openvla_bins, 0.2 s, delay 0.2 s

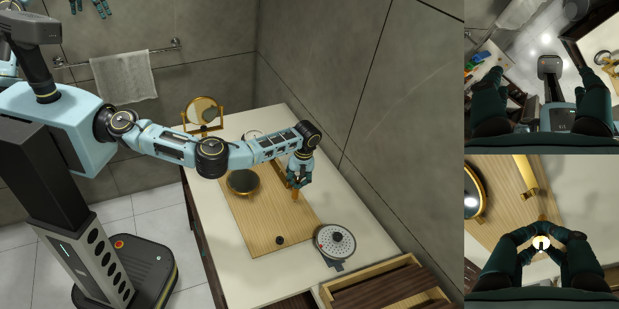R 229 95 1140, 0 71 70, 100 5 -6, 0, tips 19 -3 130, 19 6 131, -19 4 131, -19 -5 131. L -537 -545 1236, 1 71 70, 94 22 -24, 112, tips 19 66 131, 19 -66 131, -19 -66 131, -19 66 131. Base. Camera 986, -1 -71 -70

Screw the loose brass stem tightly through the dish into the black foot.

101 99 151 128 108 107 0 128 128 128 128 128 128 128 128 128 128 128 128 128 128 128 128 128 128 255 128 128 128 128 128 128 128 128 128 128 128 128 128 128 128
